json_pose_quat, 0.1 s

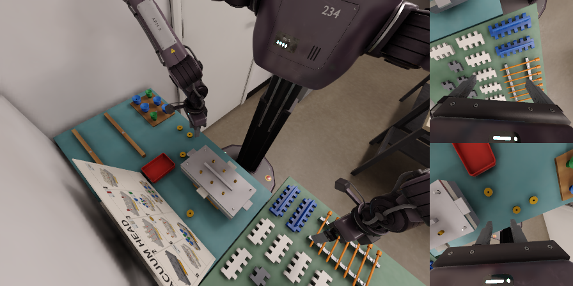R 296 -217 111, 0 1 -100, -54 -84 -1, 40. L 401 330 183, 0 0 -100, -82 57 0, 110. Base. Camera 690 57 740, -51 -23 -83, -53 84 9
{"right": {"position": [0.296, -0.217, 0.111], "rotation": [0.003, -0.960, 0.279, 0.001], "gripper": 0.040}, "left": {"position": [0.401, 0.330, 0.183], "rotation": [0.000, 0.463, -0.887, 0.002], "gripper": 0.110}, "base": [0.000, 0.000, 0.000]}

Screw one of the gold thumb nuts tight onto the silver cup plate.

{"right": {"position": [0.280, -0.246, 0.089], "rotation": [0.000, -0.981, 0.196, 0.000]}, "left": {"position": [0.401, 0.330, 0.182], "rotation": [0.001, 0.463, -0.887, 0.001]}}
